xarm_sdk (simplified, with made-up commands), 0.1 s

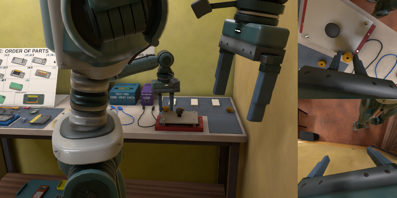R 224 -331 337, -17 2 -98, -1 100 2, 110. L 286 377 54, 0 0 -100, -100 8 0, 34. Base. Camera 1 -751 500, 18 93 -33, 98 -20 -3
right.set_servo_cartesian([223.6, -331.1, 337.1, 178.8, -9.9, -179.0])
right.set_gripper_position(850)
left.set_servo_cartesian([285.7, 377.2, 54.0, -179.8, 0.0, -94.4])
left.set_gripper_position(260)
base.move(0.0, 0.0, 0.0)

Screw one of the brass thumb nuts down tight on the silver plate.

right.set_servo_cartesian([223.6, -330.7, 337.3, 178.8, -9.9, -179.0])
left.set_servo_cartesian([285.0, 378.2, 53.5, -179.8, -0.4, -125.2])
left.set_gripper_position(183)
base.move(0.2, -0.1, 0.0)
